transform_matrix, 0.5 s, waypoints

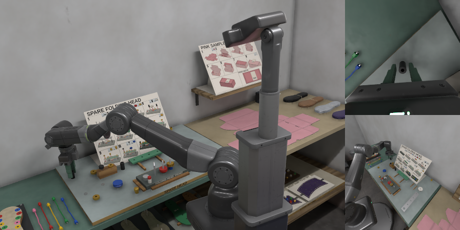R 604 520 846, 0 0 -100, 89 -45 0, 34. Base. Camera -876 551 1699, 86 -33 -39, -38 -92 -7
matrix: 0.451 0.893 0.000 0.604 0.893 -0.451 0.002 0.520 0.002 -0.001 -1.000 0.846; gripper: 0.034
base: 0.000 0.000 0.000

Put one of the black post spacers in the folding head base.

matrix: 0.453 0.892 0.000 0.603 0.892 -0.453 0.001 0.518 0.001 -0.001 -1.000 0.851; gripper: 0.000
